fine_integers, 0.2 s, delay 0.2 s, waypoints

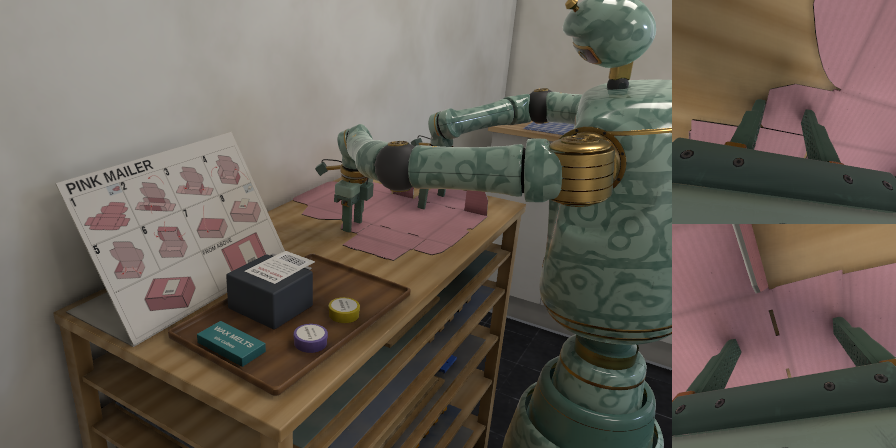R 526 -195 16, 10 0 -100, -1 -100 0, 109. L 609 83 17, 6 -7 -100, 6 -100 8, 44. Base. Camera -127 1254 606, 51 -76 -39, -83 -56 2
52606,-19493,1563,31374,-177,1527,10945,60856,8257,1703,30641,905,925,4431,0,0,0

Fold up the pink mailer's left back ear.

52566,-19549,415,31414,-166,1334,11000,61017,8245,1379,30719,733,1025,4424,17,27,7
